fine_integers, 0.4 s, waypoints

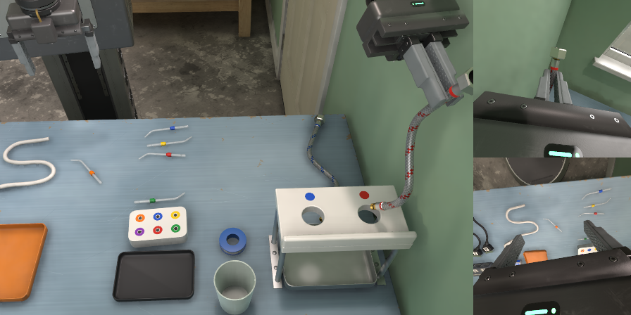R 312 57 229, 0 0 -100, 0 100 0, 110. L 701 551 421, 95 7 -30, 9 -99 7, 9. Camera 1006 260 741, -62 12 -77, 18 98 0
31161,5746,22854,-18,-31415,8,11000,70149,55087,42121,-25216,-1774,-18650,948

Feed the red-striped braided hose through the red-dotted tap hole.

31157,5744,22857,-34,-31416,8,11000,70237,54911,40504,-25216,-1774,-18656,16
